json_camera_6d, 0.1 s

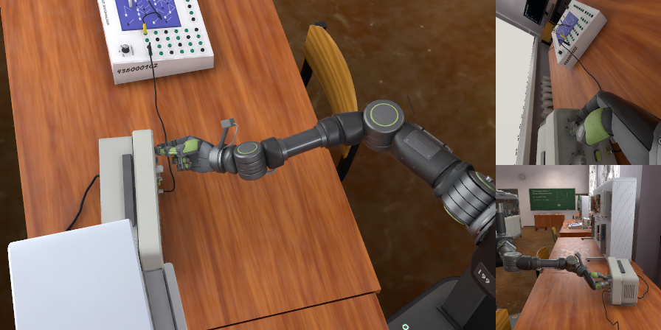R -194 -35 1751, -98 10 -15, -17 -26 95, 2, tips 14 37 112, 19 61 112, 6 50 61, -12 47 56, -26 45 51. Camera 1575, 4 -54 -84
{"arm": {"position": [-0.194, -0.035, 1.751], "rotation": [-0.053, -0.962, -0.269, -0.167, -0.257, 0.952], "gripper": 0.002, "thumb": [0.014, 0.037, 0.112], "index": [0.019, 0.061, 0.112], "middle": [0.006, 0.050, 0.061], "ring": [-0.012, 0.047, 0.056], "little": [-0.026, 0.045, 0.051]}}

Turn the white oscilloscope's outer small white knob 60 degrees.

{"arm": {"position": [-0.193, -0.035, 1.750], "rotation": [-0.074, -0.993, -0.094, -0.154, -0.082, 0.985], "gripper": 0.000, "thumb": [0.023, 0.064, 0.100], "index": [0.024, 0.038, 0.102], "middle": [0.006, 0.050, 0.062], "ring": [-0.012, 0.047, 0.056], "little": [-0.025, 0.045, 0.051]}}
